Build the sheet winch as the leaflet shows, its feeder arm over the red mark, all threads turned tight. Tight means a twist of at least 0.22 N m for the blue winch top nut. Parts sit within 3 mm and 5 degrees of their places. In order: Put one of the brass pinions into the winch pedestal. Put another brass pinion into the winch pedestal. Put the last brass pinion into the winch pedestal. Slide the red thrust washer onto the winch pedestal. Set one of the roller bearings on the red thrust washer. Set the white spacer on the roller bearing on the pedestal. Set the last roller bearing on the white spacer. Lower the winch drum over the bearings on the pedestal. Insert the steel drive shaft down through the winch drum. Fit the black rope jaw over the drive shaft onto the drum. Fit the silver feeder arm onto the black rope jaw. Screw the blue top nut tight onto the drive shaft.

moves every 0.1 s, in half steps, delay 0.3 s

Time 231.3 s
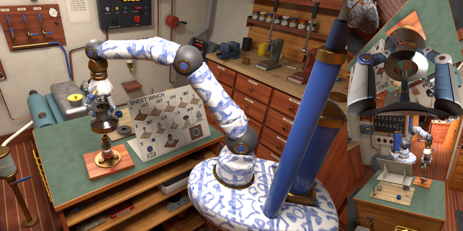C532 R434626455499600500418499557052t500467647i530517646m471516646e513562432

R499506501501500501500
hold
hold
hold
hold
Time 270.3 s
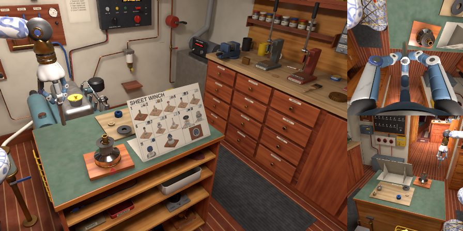C532 R396608444500600501599500513017t500483646i514507646m485508646e311545416

Rt499515493
Rt499515493
Rt499515493
Rt499515493
Rt499515493
R496502498t499515493
Rt499515493 B506503500
Rt499515493 B515507500
Rt499515493 B525512500
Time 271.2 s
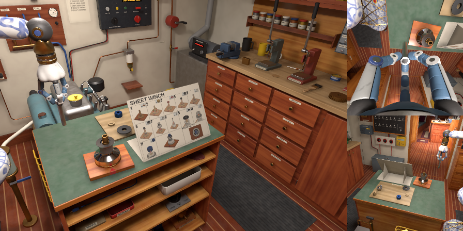C532 R396608444500600501599500513017t500483646i514507646m485508646e312545416

Rt499515493 B531515500
Rt499515493 B532516500
Rt499515493 B529514500
Rt499515493 B523511500
Rt499515493 B513506500
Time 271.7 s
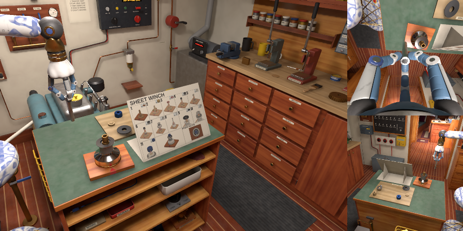C532 R402609455500600501599500513017t500483647i514507646m485508646e317545424

Rt499515493
Rt499515493
Rt499515492
Rt499515492
Rt499515492
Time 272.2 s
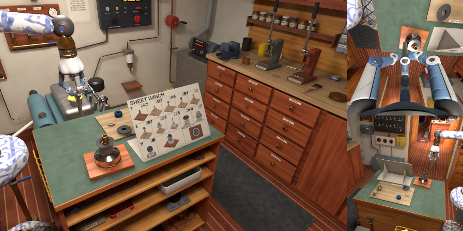C532 R406609462500600501599500513017t500483647i514507646m485508646e322545433

Rt499514492
Rt499514493
Rt499514493
Rt499515493
Rt499515493
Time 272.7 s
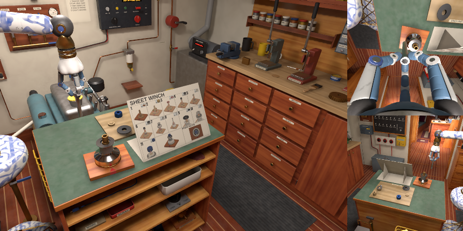C532 R406609462500600501599500513017t500483646i514508646m485508646e322545433

R496502498t499515493
R502506498500498500500t499515493
R510510496500496500500t499515493
R524518493500494500500t499515493
R538526491500492500500t499515493
R552536490500488500500t499515493
R561544488500486498500t499515493
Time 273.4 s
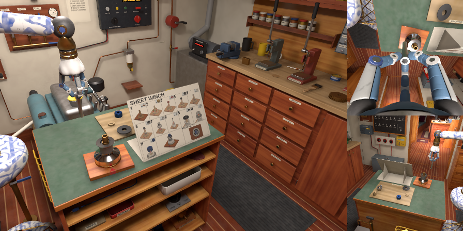C532 R408610462500600501599500515017t500483646i514508646m485508646e323546434

R559548488498488498500t499515493
R550544490498488498500t499515492
R538538491500490498500t499515492
R526532493500492498500t499515492
R514522495t499514493
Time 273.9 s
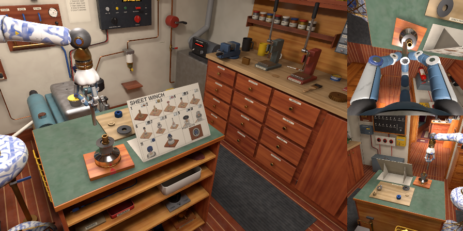C532 R421619460499600500597500525017t500483646i514508646m485508646e336550437

R504514498500498500500t499514493
R498506498t499514493
Rt499514493
Rt499514493
Rt499514493
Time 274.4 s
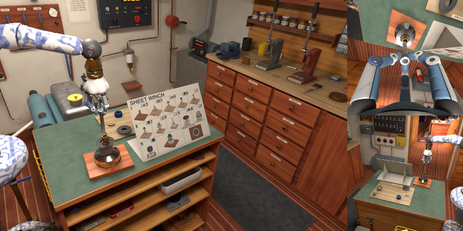C532 R429627459500600500595500530017t500483646i514508646m485508646e343554439

Rt499514493
Rt499514493
Rt499514493
R494498500t499514493
Rt499514493
Rt499514493
Rt499514493
Rt499514493
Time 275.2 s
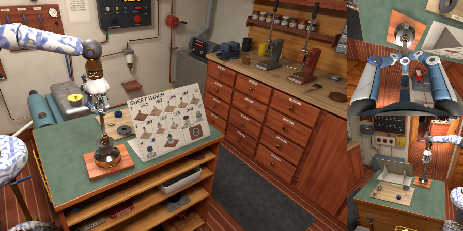C532 R429627459500600500595500530017t500483646i514508646m485508646e343554439

R498504496t499514493
R500512494502500498500t499514493
R500520494t499514493
R498526496t499514493
R496528498t499514493
R496530498t499514493
R496536498t499514493
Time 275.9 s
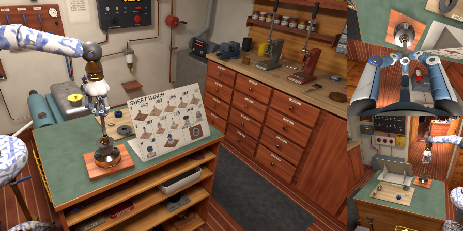C532 R429629459500600501595500531017t500483646i514508646m485508646e344554439

R496548498t499514493
R496562498t499514493
R496570496t499514493
R496566496t499514493
R496558498t499514493m515487490
